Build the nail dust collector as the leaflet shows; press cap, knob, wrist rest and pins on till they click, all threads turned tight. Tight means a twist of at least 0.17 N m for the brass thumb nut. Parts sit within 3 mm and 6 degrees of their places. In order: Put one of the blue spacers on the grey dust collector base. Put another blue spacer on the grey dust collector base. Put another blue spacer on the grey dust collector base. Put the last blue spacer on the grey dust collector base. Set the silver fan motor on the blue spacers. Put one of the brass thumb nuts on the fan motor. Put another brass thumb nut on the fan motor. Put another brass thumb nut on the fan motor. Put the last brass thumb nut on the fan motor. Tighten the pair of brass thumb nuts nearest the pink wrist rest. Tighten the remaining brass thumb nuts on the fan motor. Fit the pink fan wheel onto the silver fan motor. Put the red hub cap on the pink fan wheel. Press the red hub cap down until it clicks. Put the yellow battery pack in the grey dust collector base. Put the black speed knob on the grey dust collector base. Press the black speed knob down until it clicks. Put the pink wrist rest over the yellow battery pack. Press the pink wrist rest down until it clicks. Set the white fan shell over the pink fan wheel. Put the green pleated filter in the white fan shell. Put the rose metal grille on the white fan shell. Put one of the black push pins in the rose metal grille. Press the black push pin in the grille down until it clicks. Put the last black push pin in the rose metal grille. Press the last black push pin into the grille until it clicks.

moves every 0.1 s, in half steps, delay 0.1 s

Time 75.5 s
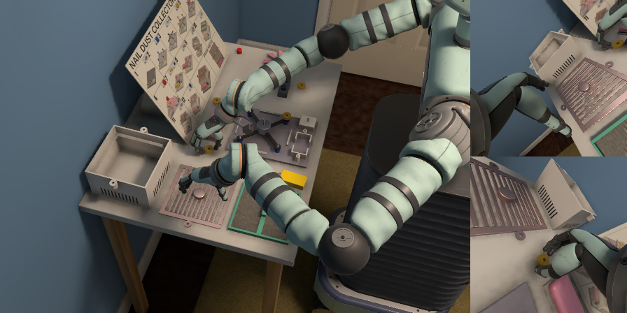C552 R483788480500600499403500475030t513518604i520561605m506561605e567728524 L484761424500600500596500470081t513510603i518411604m503410605e553710359

Rt500501500i500498500m500498500
Rt500501501i500496501m500497501
Ri500495500
Rt500504500i500495500m500495500
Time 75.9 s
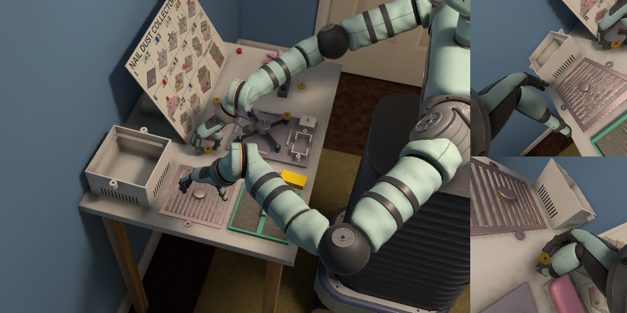C552 R483788480500600499403500475024t512521604i520558605m505558605e567728524 L484761424500600500596500470081t513510603i518411604m503410605e553710359

Rt500499500i500493500m500495500
Rt500504499i500497499m500498499
Rt501510497i500496498m500497498
Rt502517495i499495497m500496497
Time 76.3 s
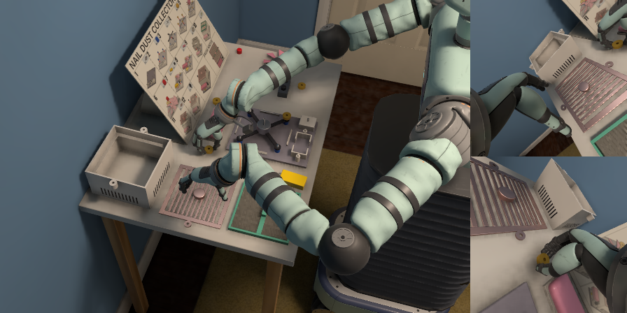C552 R483788480500600499403500475019t512521605i520553606m505554606e567728524 L484761424500600500596500470081t513510603i518411604m503410605e553710359

Rt502517495m500494498
Rt501515496i499493498
Rt501514496
Rm499493497
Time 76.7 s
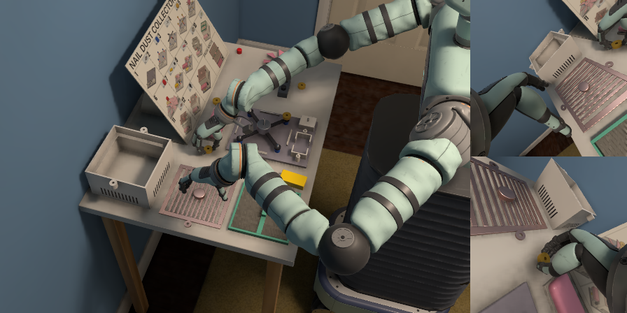C552 R483788480500600499403500475017t513525604i520554605m506555605e567728524 L484761424500600500595500470081t513510603i518411604m503410605e553710359

hold
hold
hold
hold
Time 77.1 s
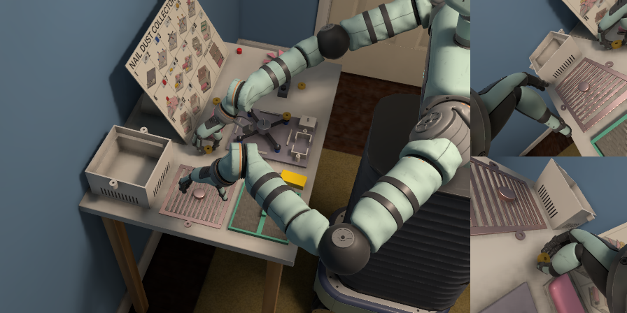C552 R483788480500600499403500475016t513525604i520553605m505555605e567728524 L484761424500600500596500470081t513510603i518411604m503410605e553710359

R505500502
hold
hold
hold
R505480502
